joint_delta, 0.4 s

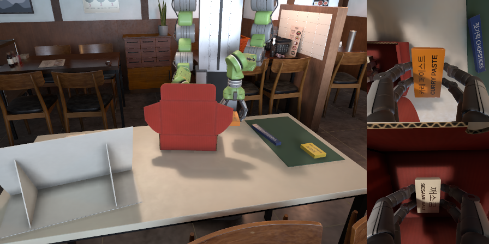R joints 2 -9 39 59 145 108 54, 475 -210 16, 0 0 -100, 1 100 0, 48, tips 19 -31 147, 18 33 147, -18 32 147, -18 -32 147. L joints -25 -13 55 62 133 129 67, 449 25 118, 0 0 -100, 3 100 0, 55, tips 18 35 146, 18 -36 146, -18 -36 146, -18 36 146. Torso joints 818. Base. Camera 1541 -156 622, -90 -3 -44, -3 100 -1

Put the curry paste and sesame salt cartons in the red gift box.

R500499500501500499500512t500493500i500505500m500506500r500493500 L500500501500499501499485t500496499i500505499m500505499r500495499 B500500500
